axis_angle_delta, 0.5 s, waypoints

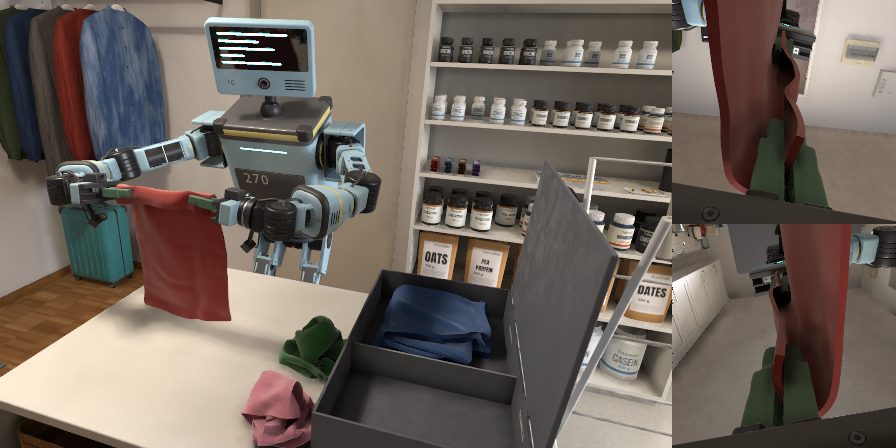R 640 -112 1153, 1 100 8, -99 2 -14, 3. L 645 82 1163, 0 -100 10, 99 1 12, 3. Base. Camera 1453 667 1467, -90 -28 -35, -31 95 4

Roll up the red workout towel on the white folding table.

right position: 0.8 0.1 -1.2; rotation: 0.02 1.00 0.09 21.6; gripper: 0.0
left position: 0.8 -0.1 -1.2; rotation: 0.00 1.00 -0.08 21.6; gripper: 0.0
base: 0.0 0.0 0.0
